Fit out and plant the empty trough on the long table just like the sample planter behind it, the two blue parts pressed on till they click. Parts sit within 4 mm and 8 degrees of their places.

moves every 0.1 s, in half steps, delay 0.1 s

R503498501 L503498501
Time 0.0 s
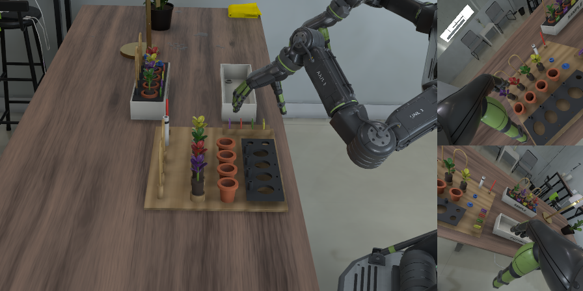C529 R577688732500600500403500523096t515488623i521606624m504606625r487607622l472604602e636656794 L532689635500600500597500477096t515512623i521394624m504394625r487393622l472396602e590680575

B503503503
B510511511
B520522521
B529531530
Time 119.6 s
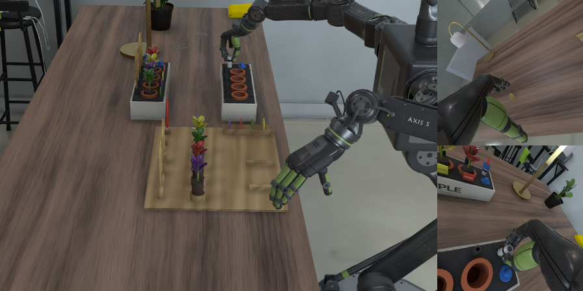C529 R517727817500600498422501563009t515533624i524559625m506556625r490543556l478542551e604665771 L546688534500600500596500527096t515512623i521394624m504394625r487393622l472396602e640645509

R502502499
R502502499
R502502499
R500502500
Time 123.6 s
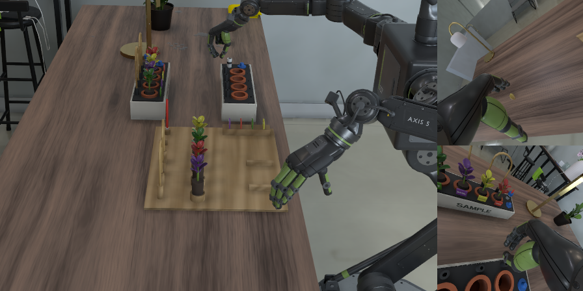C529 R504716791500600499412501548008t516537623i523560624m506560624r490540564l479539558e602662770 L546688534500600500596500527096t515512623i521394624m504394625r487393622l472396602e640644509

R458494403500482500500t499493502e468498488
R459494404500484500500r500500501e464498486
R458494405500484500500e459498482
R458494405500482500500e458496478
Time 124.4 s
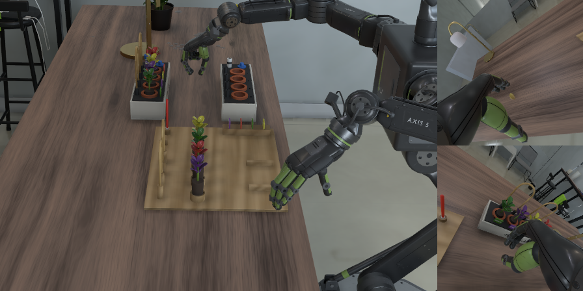C529 R486714752501600500403501525018t515530625i523563625m506564625r490540566l478539560e586660763 L546689534500600500596500527096t515512623i521394624m504394625r487393622l472396602e640645509

R460494406498482501500
R459494407500482500500
R459496407501486502500
R459496407501488502500
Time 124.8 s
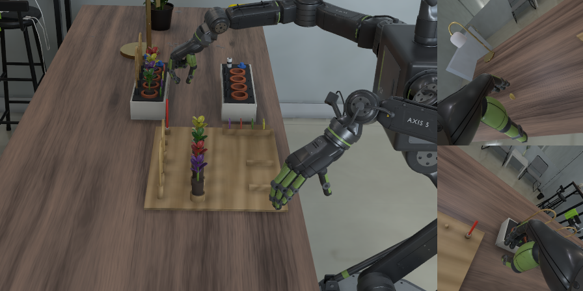C529 R475713729501600500401501511018t515530625i523563625m506564625r490540566l478539560e572661752 L546688534500600500596500527096t515512623i521394624m504394625r487393622l472396602e640645509

R463500414500486500500e453496445
R469504426500486500500
R479506451499488503500
R489510473498492501500
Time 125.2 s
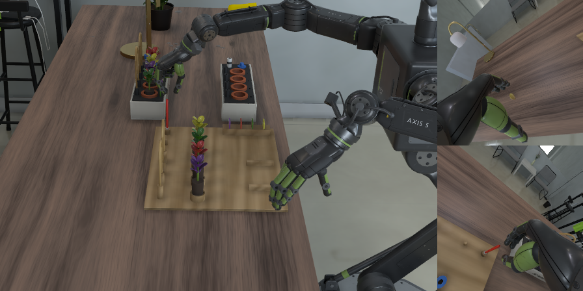C529 R468714714501600500400501502018t515530625i523563625m506564625r490540566l478539560e564660743 L546689534500600500596500527096t515512623i521394624m504394625r487393622l472396602e640645509

R497506492
hold
hold
hold
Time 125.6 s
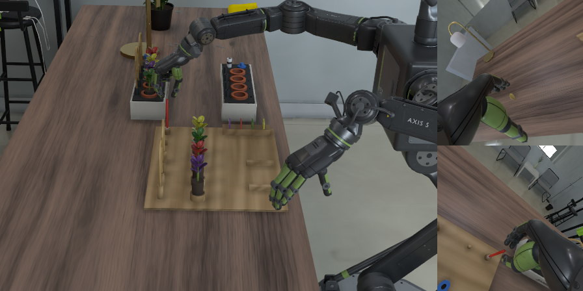C529 R467715712501600500400501500018t515530625i523563625m506564625r490540566l478539560e562661741 L546689534500600500596500527096t515512623i521394624m504394625r487393622l472396602e640644509

hold
hold
hold
R502498503
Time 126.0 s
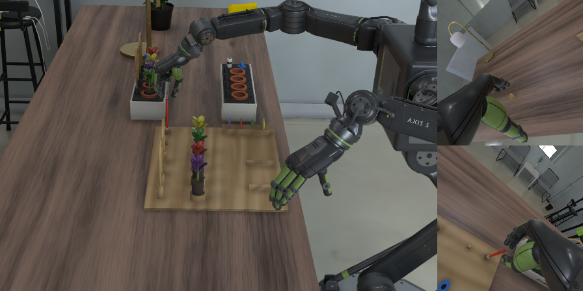C529 R467715712501600500400501500018t515530625i523563625m506564625r490540566l478539560e563662741 L546689534500600500596500527096t515512623i521394624m504394625r487393622l472396602e640644509

hold
hold
hold
R501506502
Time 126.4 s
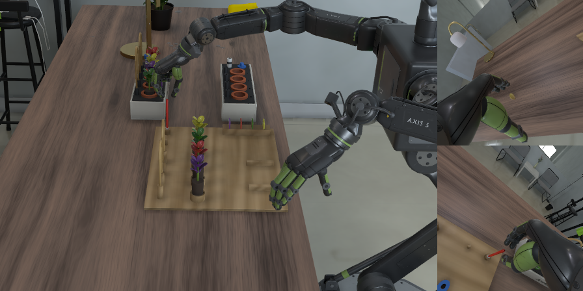C529 R467715712501600500400501500018t515530625i523563625m506564625r490540566l478539560e563662741 L546689534500600500596500527096t515512623i521394624m504394625r487393622l472396602e640644509

R503514501501498502500
R503522501
R501524502
R501522502502500499500
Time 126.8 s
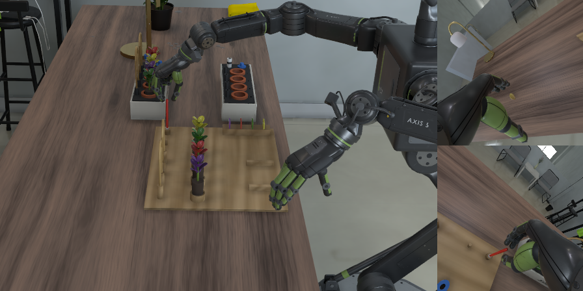C529 R467719712500600500400500499018t515530625i523563625m506564625r490540566l478539560e563663741 L546689534500600500596500527096t515512623i521394624m504394625r487393622l472396602e640644509

R503516501
R503508501500500500500
hold
hold
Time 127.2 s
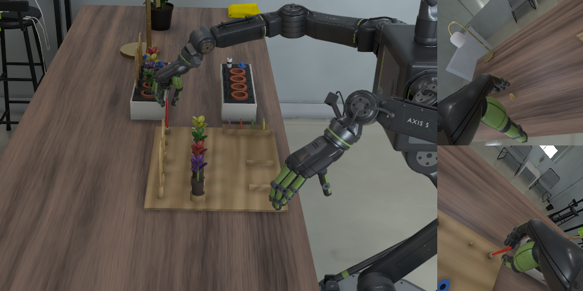C529 R467723712501600501400501499018t515530625i523563625m506564625r490540566l478539560e562665741 L546689534500600500596500527096t515512623i521394624m504394625r487393622l472396602e640644509

R501496502t500506500i500496500m500495500
hold
Rt500506500i500496500m500495500
Rt500505500i500496500m500495500
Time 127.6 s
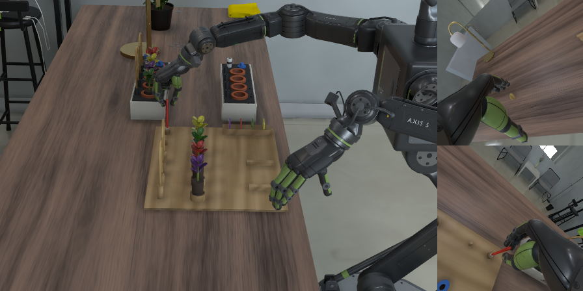C529 R467722712501600501400501499009t515535625i523560625m507559625r490540566l478539560e562665741 L546689534500600500596500527096t515512623i521394624m504394625r487393622l472396602e640644509

Rt500505500i500496500m500495500
Rt500505500i500495500m500495500
Rt500505500i500495500m500495500
Rt500503499i500499500m500499500
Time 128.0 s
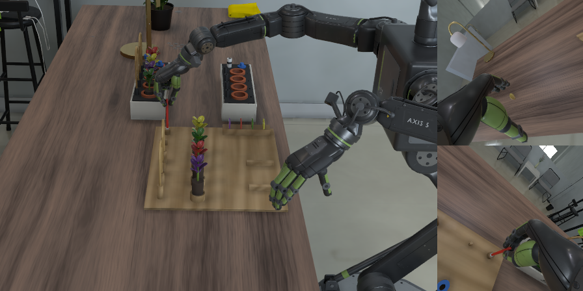C529 R467722712501600501400501499000t515540625i524556626m507554626r490540566l478539560e562665741 L546689534500600500596500527096t515512623i521394624m504394625r487393622l472396602e640644509

Rt501506498i499499499m500499499r500500498l501500498
Rr500500497l501500497
Rt501506499i499496499m500497499
Ri500495499r500500497l500500498
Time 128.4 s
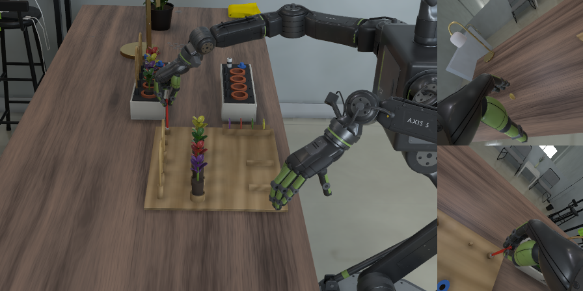C529 R467722712501600501400501499000t515542625i523556626m507553625r490540564l479539557e562665741 L546689534500600500596500527096t515512623i521394624m504394625r487393622l472396602e640644509

R503490501
R501482502
R501470502t500505498i499497499r500501499l500501499
R503464505
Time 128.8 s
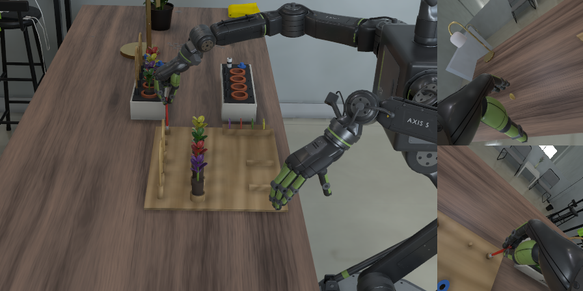C529 R467719712500600501400500499000t515542625i524555626m507552625r490540562l479539556e562663741 L546689534500600500596500527096t515512623i521394624m504394625r487393622l472396602e640644509

R513464520499506503500
R523464540497514507500
R535468566497514507500e543480553
R545474583498512504500
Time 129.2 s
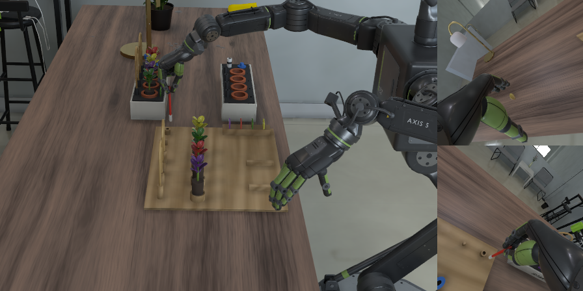C529 R470712718497600500400497505000t515543624i524555626m507551625r490541561l479540555e566661745 L546689534500600500596500527096t515512623i521394624m504394625r487393622l472396602e640644509

R550480592498512504500
R551482593496514505500
R551482593497514507500
R551482593499514506500
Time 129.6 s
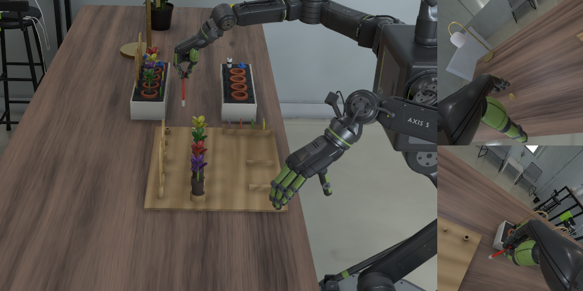C529 R481708737493600499401494515000t515543624i524555626m507551625r490541561l479540555e579659758 L546688534500600500596500527096t515512623i521394624m504394625r487393622l472396602e640645509

R550482592499514506500
R550484592497514507500
R551484593497514507500e567498532
R551482593496516505500e564496527
